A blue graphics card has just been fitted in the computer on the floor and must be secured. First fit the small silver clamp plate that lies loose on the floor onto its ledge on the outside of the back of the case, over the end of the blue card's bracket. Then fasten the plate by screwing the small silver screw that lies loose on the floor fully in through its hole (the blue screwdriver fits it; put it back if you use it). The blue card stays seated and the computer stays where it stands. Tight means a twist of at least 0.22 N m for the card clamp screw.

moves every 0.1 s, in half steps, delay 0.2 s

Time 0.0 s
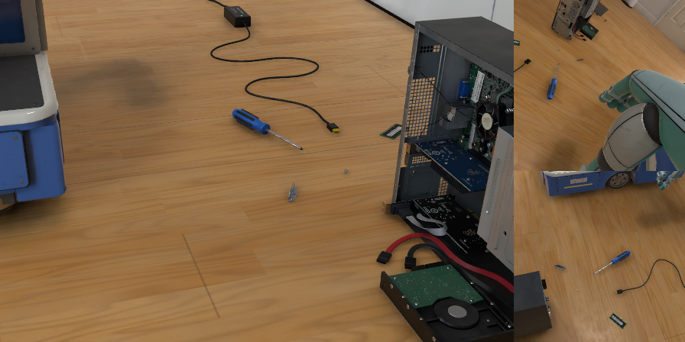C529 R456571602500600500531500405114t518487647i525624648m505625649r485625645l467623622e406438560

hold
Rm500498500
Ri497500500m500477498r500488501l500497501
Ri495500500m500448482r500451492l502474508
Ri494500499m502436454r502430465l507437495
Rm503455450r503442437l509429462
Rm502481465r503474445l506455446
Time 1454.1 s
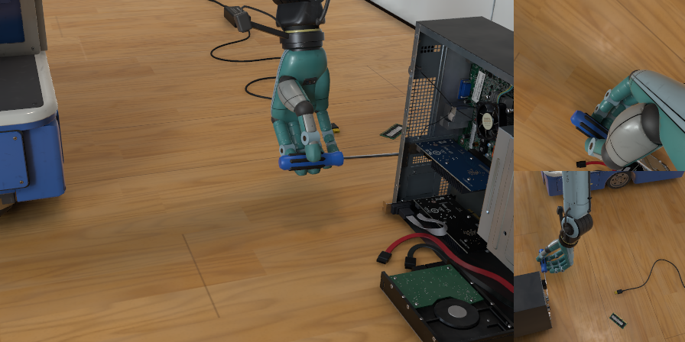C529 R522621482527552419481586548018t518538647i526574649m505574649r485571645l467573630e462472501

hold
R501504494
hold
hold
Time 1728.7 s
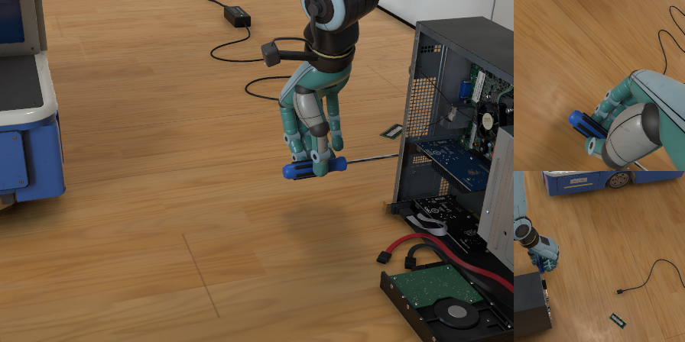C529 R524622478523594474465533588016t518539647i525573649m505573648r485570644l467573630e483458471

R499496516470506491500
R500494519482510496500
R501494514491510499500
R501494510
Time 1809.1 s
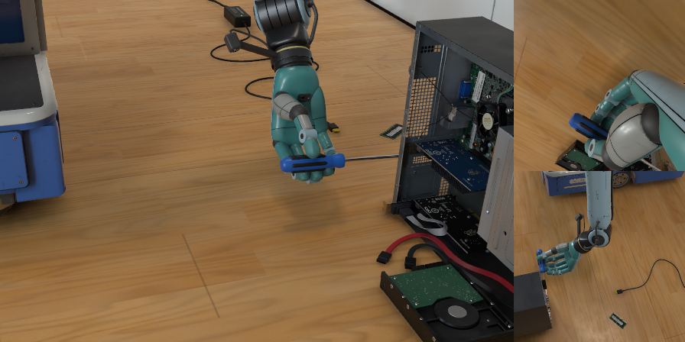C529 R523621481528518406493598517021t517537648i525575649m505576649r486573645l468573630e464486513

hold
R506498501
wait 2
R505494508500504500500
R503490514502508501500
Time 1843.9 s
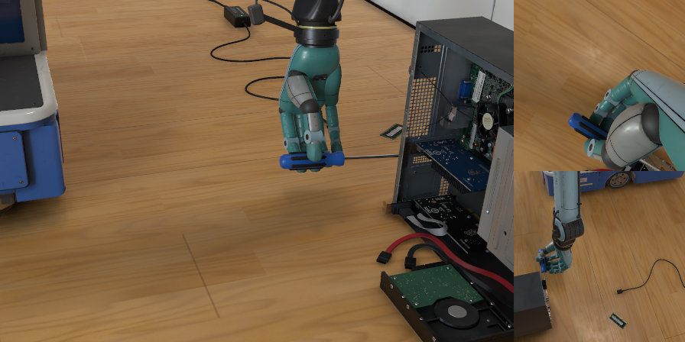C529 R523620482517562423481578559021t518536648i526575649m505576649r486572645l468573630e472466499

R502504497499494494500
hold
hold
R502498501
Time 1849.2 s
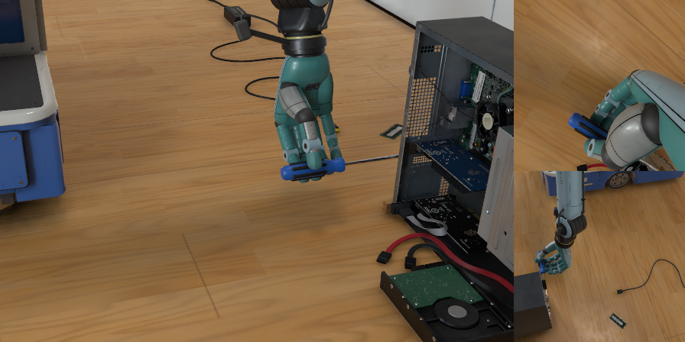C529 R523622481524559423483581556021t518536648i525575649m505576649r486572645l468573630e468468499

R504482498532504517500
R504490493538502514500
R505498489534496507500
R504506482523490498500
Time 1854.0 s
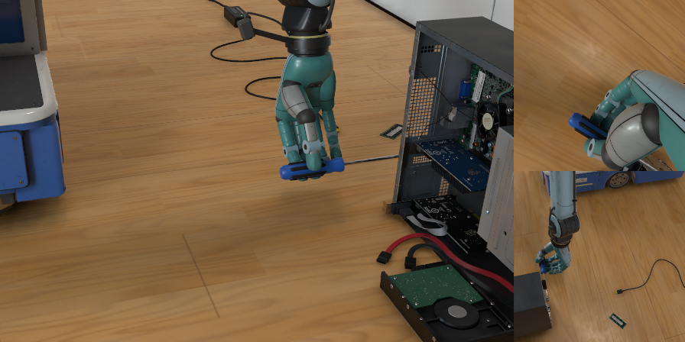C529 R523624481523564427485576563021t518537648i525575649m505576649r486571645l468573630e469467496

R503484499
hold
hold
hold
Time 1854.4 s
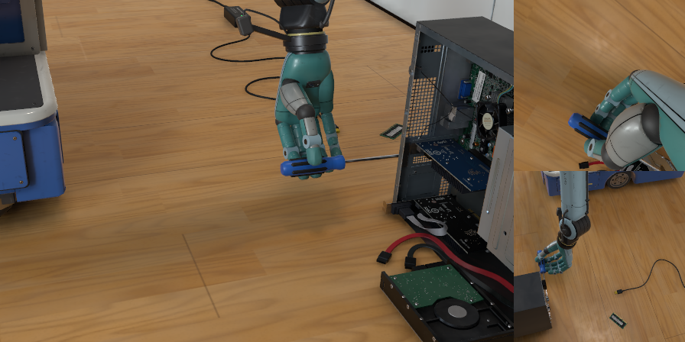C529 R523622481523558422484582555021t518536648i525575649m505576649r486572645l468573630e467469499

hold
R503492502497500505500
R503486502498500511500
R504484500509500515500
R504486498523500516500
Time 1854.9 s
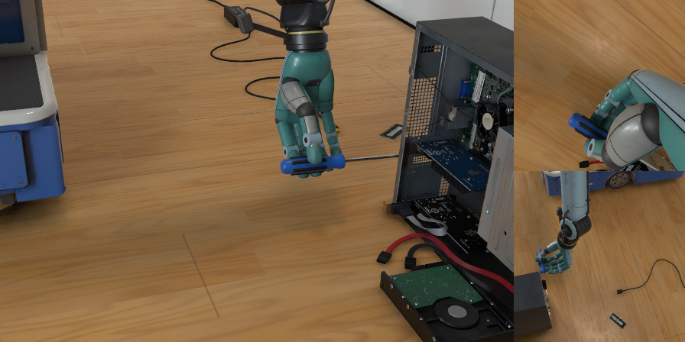C529 R523621481523557421482582554021t518536648i525575649m505576649r486572645l468573630e468469500

R503488495535502515500
R504492493540502511500
R501508494534502498500
R500524496523502486500
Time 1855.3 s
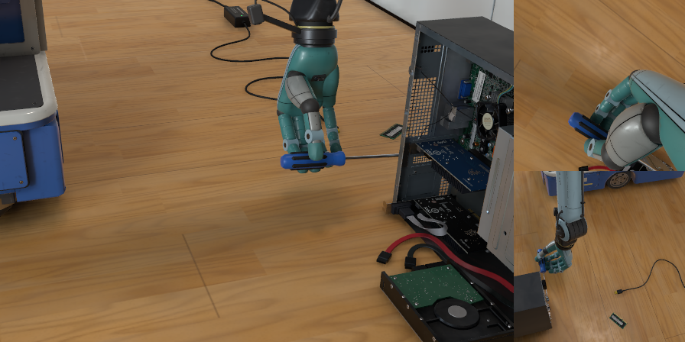C529 R523620481518567428476574563021t518537648i525575649m505576649r486571645l468573630e472464494

R498526499503502480500
R498520503482500480500
R499512506468500483500
R500506507462500486500
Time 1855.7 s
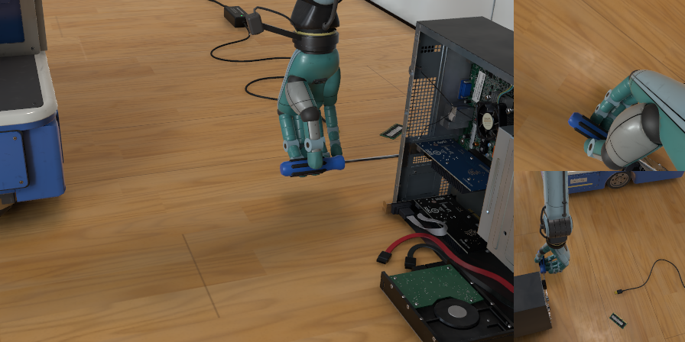C529 R523623481521573435481568570021t518536648i525575649m505575649r486571645l468573630e472464492

R501496506468502494500
R502486504477500502500
hold
R502488501
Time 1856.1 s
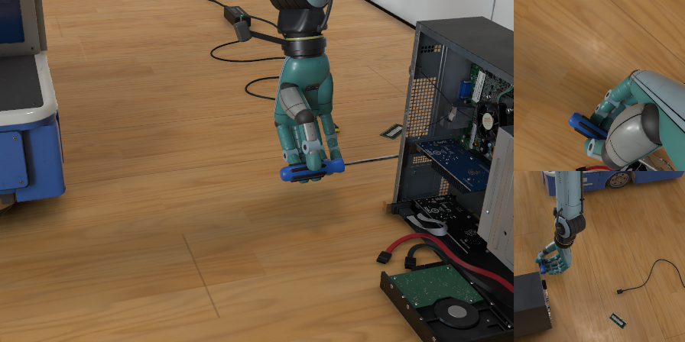C529 R523623481525560424485580558021t518537648i525575649m505575649r486571645l468573630e467469498

R502494501
R502496501499500502500
hold
hold
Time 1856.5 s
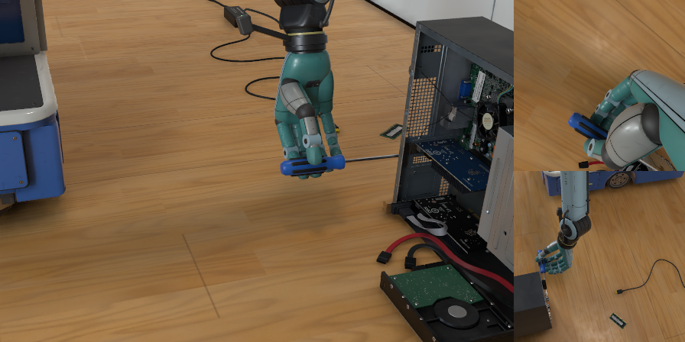C529 R523622481524557422483582555021t518536648i525575649m505576649r486572645l468573630e467469499

hold
R500498507500506500500
R501498514502512501500
R499496513513512506500
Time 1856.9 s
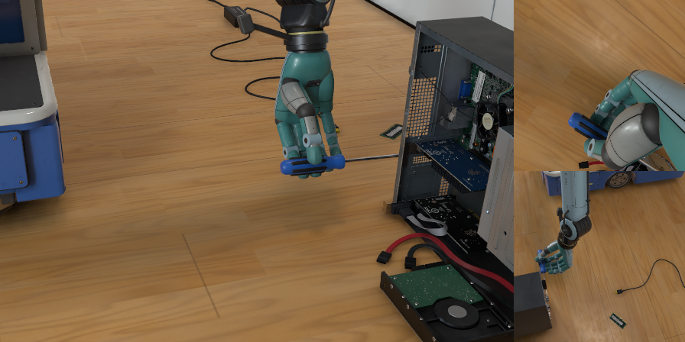C529 R523622481523557421483582555021t518537648i525575649m505576649r486571645l468573630e467469499

R500494507525508509500
R501490498536504510500
R504490490540500511500
R506494478531490507500
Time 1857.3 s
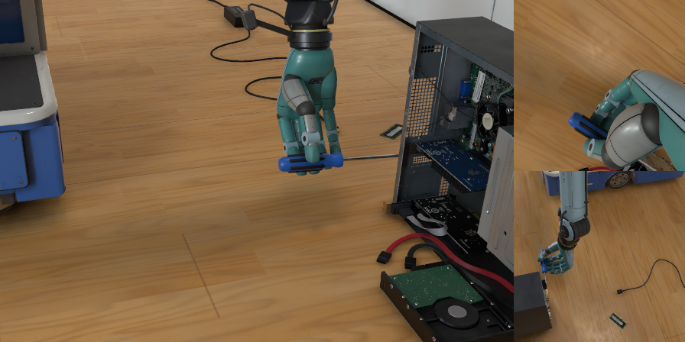C529 R523622483517565426483576563021t518537648i525575649m505575649r486571645l468573630e470466497

R507500469518480502500
R505504473498480496500
R502504485479486492500
R501504498465494488500
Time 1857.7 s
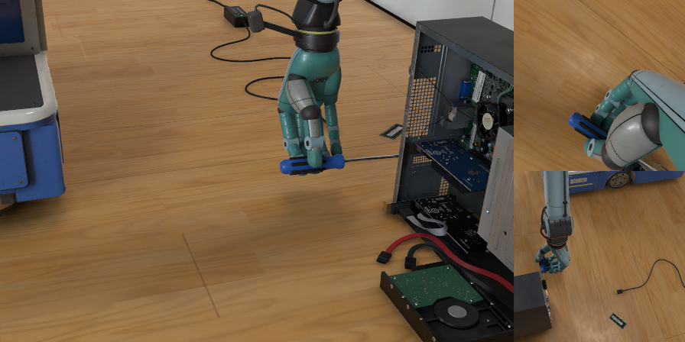C529 R523622480521574436477567570021t518536648i525575649m505576649r486571645l468573630e473462490

R500504507462500486500
R497502520469510490500
R497498531482520496500
R498494527503520502500
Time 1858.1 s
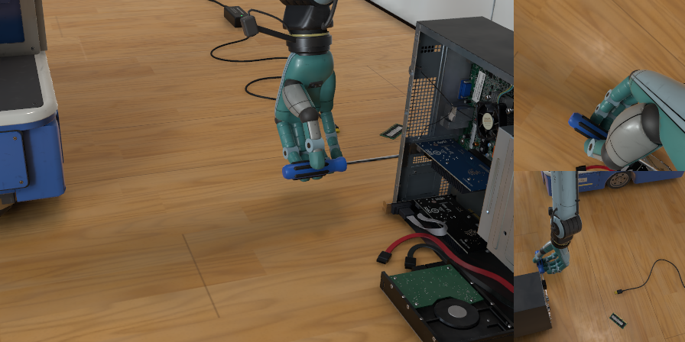C529 R523622479525561425480579558021t518536648i525575649m505576649r486571645l468573630e468467497

R499492516521514508500
R501490503534508509500
R502492497539502510500
R503500488532496501500
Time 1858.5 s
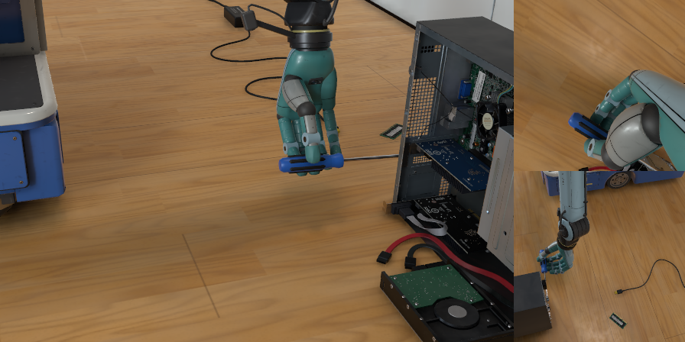C529 R523622483518565426483576563021t518537648i525575649m505575649r486571645l468573630e470466497

R503510483520490494500
R501514487500492488500
R500512496481496486500
R501510503466498486500
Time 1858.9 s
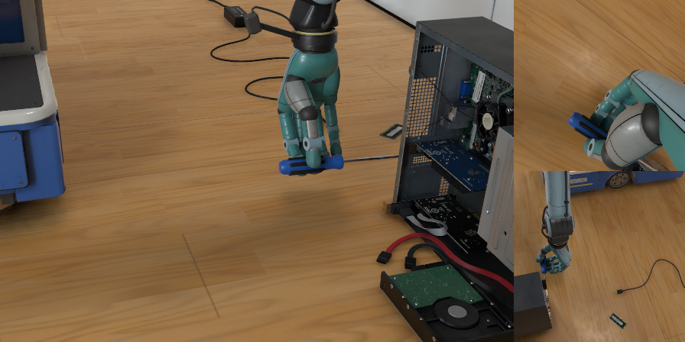C529 R523623481520574436481567572021t518537648i525575649m505575649r486571645l468573630e472463491

R501506506461500488500
R502496504468500494500
R503486502477500502500
R502484501
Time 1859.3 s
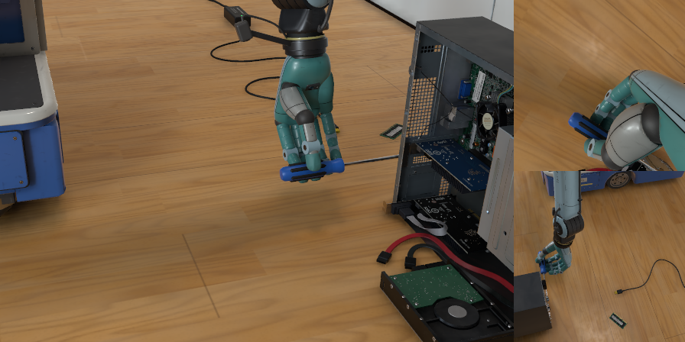C529 R523624481524561424485579559021t518537648i525575649m505575649r486571645l468573630e467469497

hold
R502494501
hold
hold
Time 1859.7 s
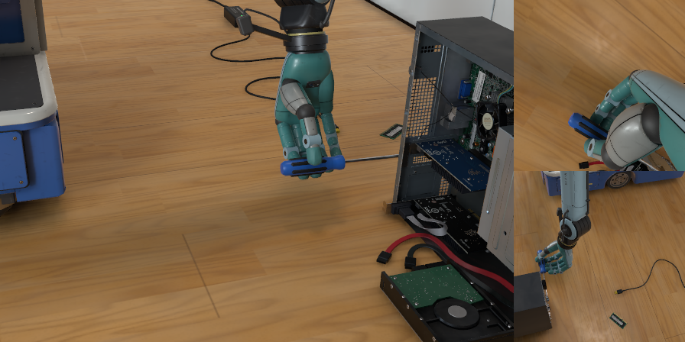C529 R523622481523557422484582555021t518536648i525575649m505576649r486572645l468573630e467469499

R504490498499496506500
R504484493498494511500
R505482491508496514500
R504484493519498514500
R504488493529500513500
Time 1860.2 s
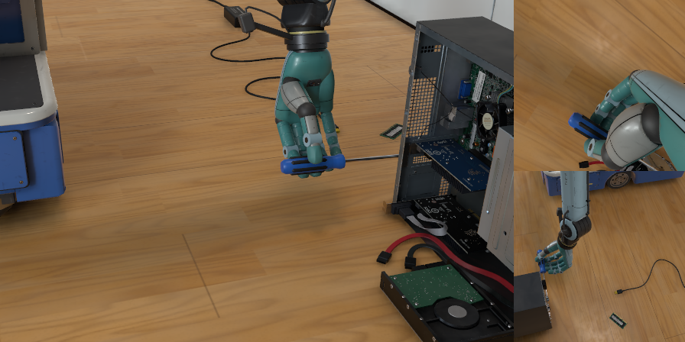C529 R523621481523558422480582554021t518537648i525575649m505576649r486572645l468573630e468468499

R503490495533502511500
R502496504527510505500
R499502513516516501500
R497506520496514495500
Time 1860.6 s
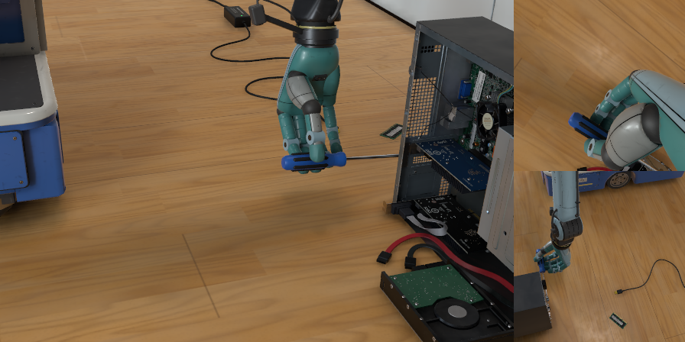C529 R523620480519569430474572564021t518537648i525575649m505576649r486571645l468573630e473463493

R498506515477510491500
R497506512465504488500
R498506508461500488500
R501508498471494487500
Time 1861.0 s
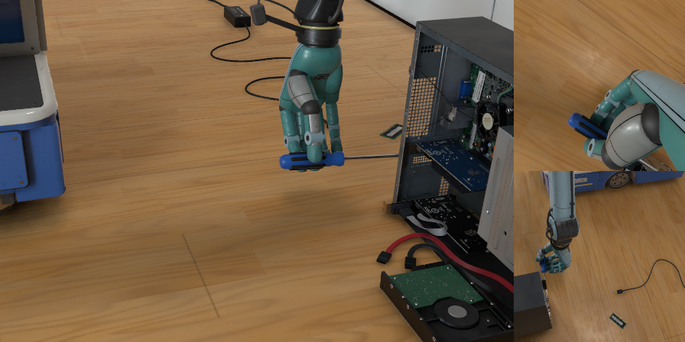C529 R523620482516568428480574565021t518537648i525575649m505576649r486571645l468573630e471465497

R501508491481490488500
R502506489
hold
hold
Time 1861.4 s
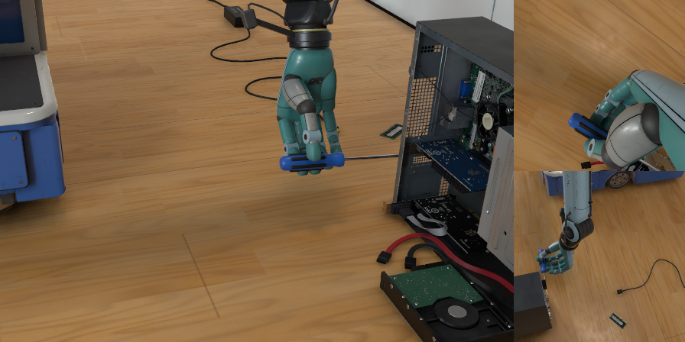C529 R523621481522555419484583553021t518536648i525575649m505576649r486572645l468573630e467470501

hold
hold
R497498501
R494498499
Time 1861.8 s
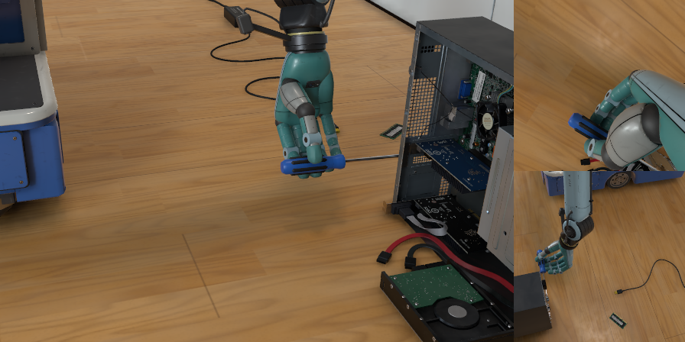C529 R523622481524554419484584552021t518536648i525575649m505576649r486572645l468573630e467470501

hold
R494500499
hold
hold
R498500499
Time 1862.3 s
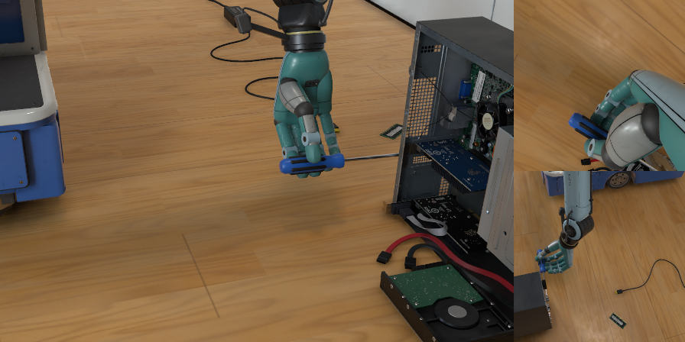C529 R522621481524554419484584552021t518537648i525575649m505576649r486572645l468573630e467470501

hold
hold
R500498500503500499500
R502498501
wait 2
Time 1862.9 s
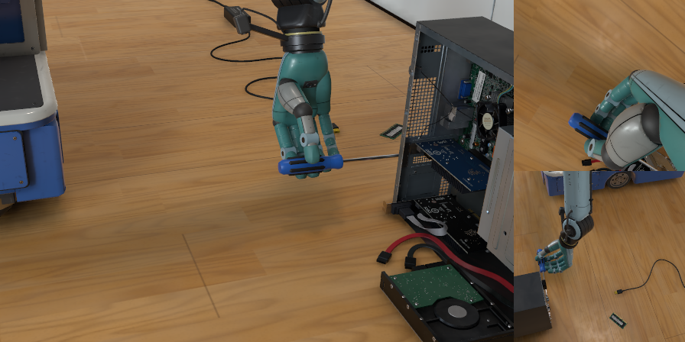C529 R522622481524554419484584552021t518537648i525575649m505576649r486572645l468573630e467469501

hold
R501500503
R502502504
hold
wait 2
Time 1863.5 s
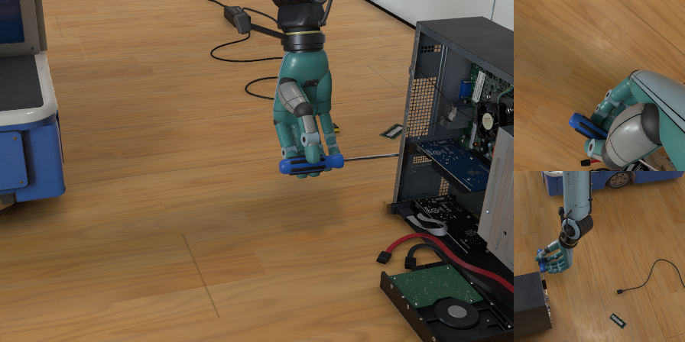C529 R523622481524555420484584553021t518537648i525575649m505576649r486572645l468573630e467469501

Rt500519494i500488496m499494497r499498499
hold
hold
R500500500502500501500
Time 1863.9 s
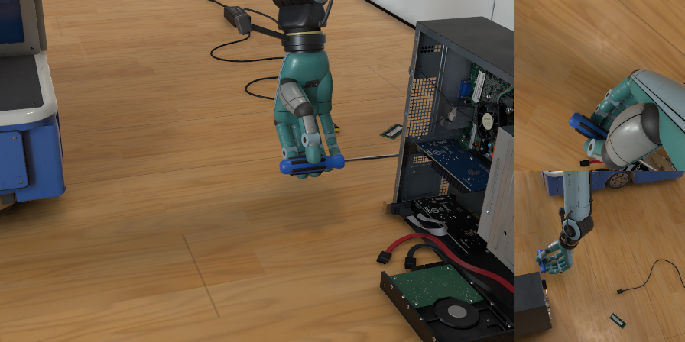C529 R523622481524555420484584553021t518536648i525575649m504575648r485571645l468573630e467470501

hold
R503498502
R505498503
hold
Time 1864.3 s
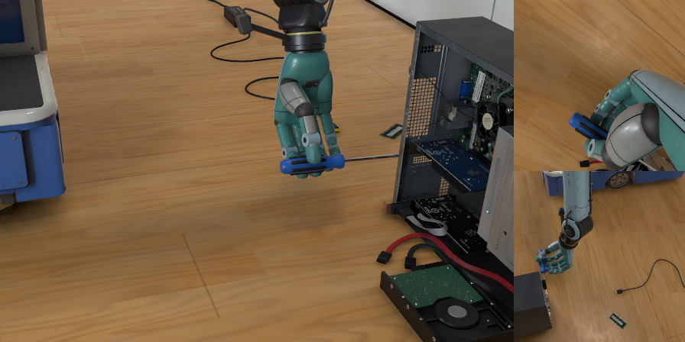C529 R523622481523556420484583553021t518536648i525575649m504575648r484571645l468573630e467469500

hold
hold
R505490496497494505500
R508482491496488510500
R507480488508488514500
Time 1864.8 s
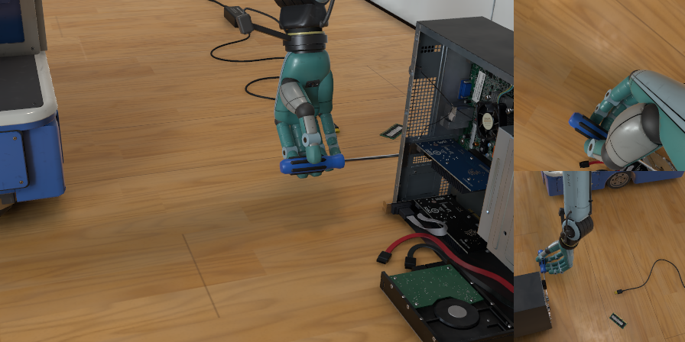C529 R523622482523556420483583553021t518536648i525575649m504575648r484571645l468573630e467469500

R506482490522492514500
R507486493534498514500
R506490494539502512500
R503506502533508499500
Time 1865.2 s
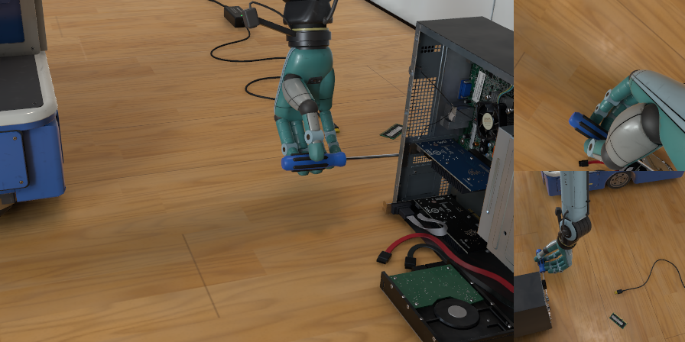C529 R523620480524561424475579556021t518536648i525575649m504575648r484571644l468573630e471465497

R500520507522512488500
R499524513500510481500
R500518512481506481500
R500512512467504485500
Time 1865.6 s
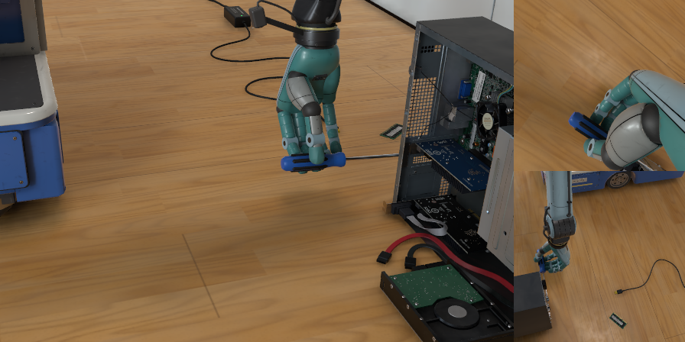C529 R523621481521572434477569568021t518536648i525575649m504575648r484571644l468573630e473463493

R502506508462502486500
R503496502469498493500t498519494m501495498r500499500
R506488499478494501500
R505486496
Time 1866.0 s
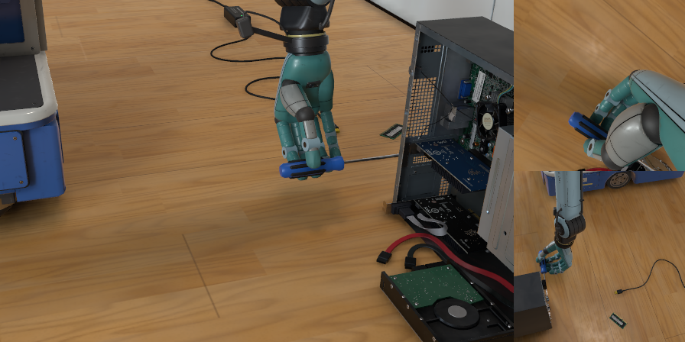C529 R523623482524560423485580558021t518536648i525575649m504575648r484571644l468573630e467469499

hold
hold
hold
hold
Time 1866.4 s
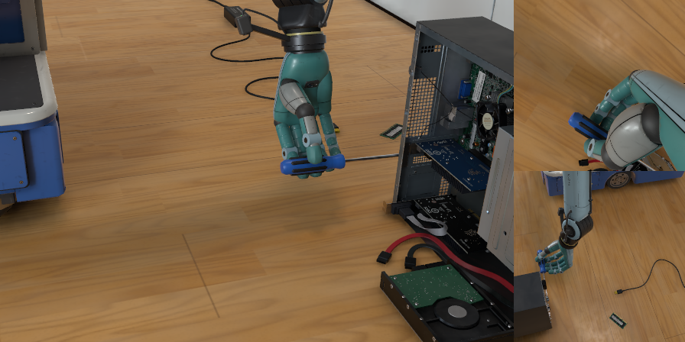C529 R523622481525555420482584552021t518536648i525575649m505575648r484571645l468573630e467469500

R505492508498504503500
R503490514500508507500
R504488512511508509500
R503488507526506511500
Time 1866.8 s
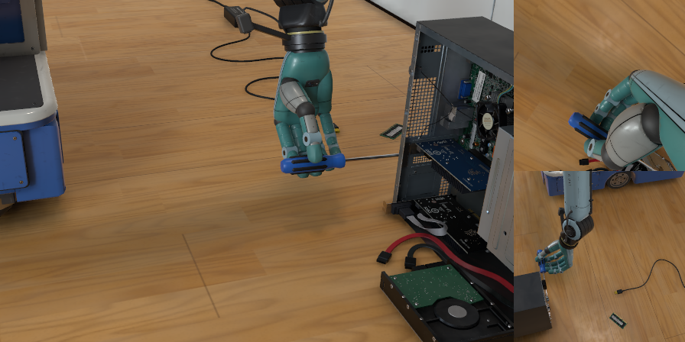C529 R523621482523555420482584551021t518536648i525575649m505575648r484571645l468573630e468469501

R504488498538504511500
R506490494540500511500
R506500483532492501500
R507512474520484494500
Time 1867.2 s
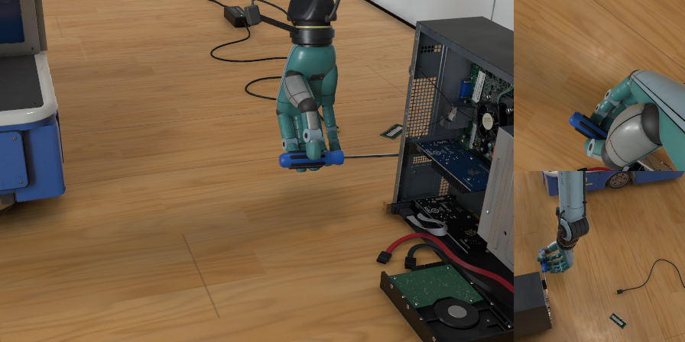C529 R523620483518567428478574564021t518536648i525575649m505575648r484571645l468573630e472464496

R505516477498484487500
R505512489481488486500
R503508499467494485500
R503504507462500486500
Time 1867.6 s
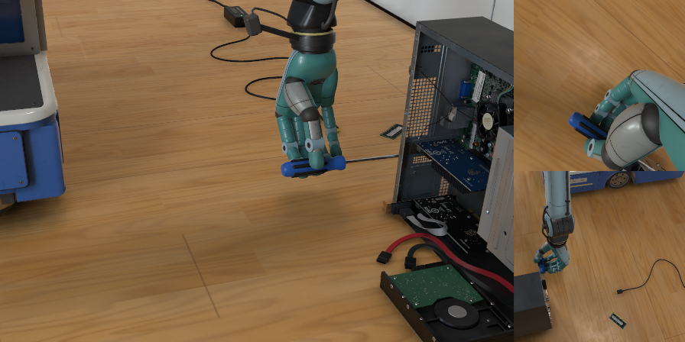C529 R523622480525570433477572565021t518536648i525575649m505575648r484571645l468573630e472463493

R503494518466508493500
R502484527479516504500t497519494m500495499r501498499
R501480524500516512500
R503482514519512514500
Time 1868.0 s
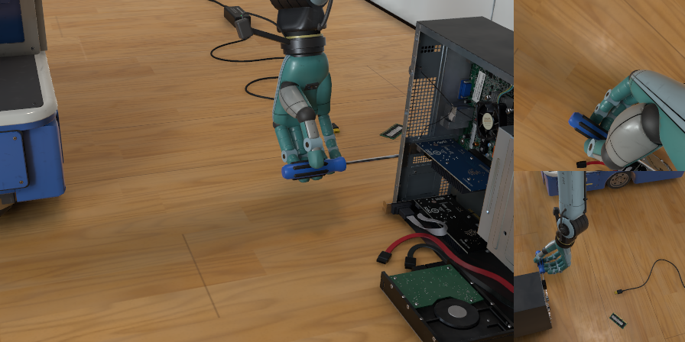C529 R523622481526556421481583553021t518536648i525575649m505575648r484571645l468573630e467469500

R505486503534506514500
R505490496540504511500
R505502496533500499500
R503514495521498489500
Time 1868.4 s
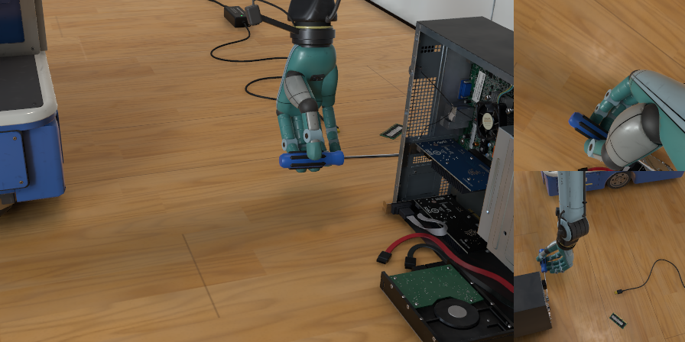C529 R523620482518567428478574563021t518536648i525575649m505575649r485571644l468573630e472464496

R502518497501498484500
R502514501482498484500
R501510506466500486500
R503504507461500488500
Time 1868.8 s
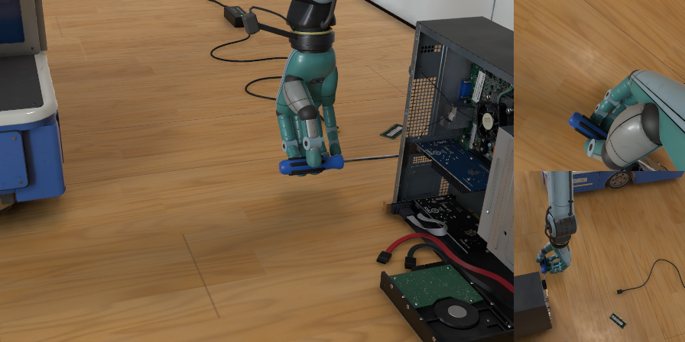C529 R523623482522570432482572567021t518536648i525575649m505575649r485571644l468573630e471464494

R504496500466498493500
R505488496478494501500
hold
R504490498m500495498r500499500
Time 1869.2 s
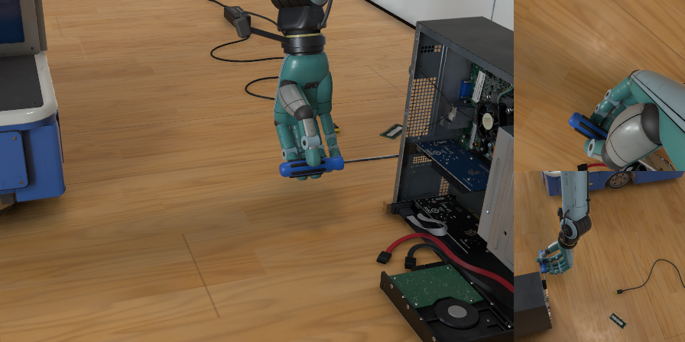C529 R523622481524556421484583554021t518536648i525575649m505575649r485571644l468573630e466470500

hold
hold
R503498502500498500500
hold
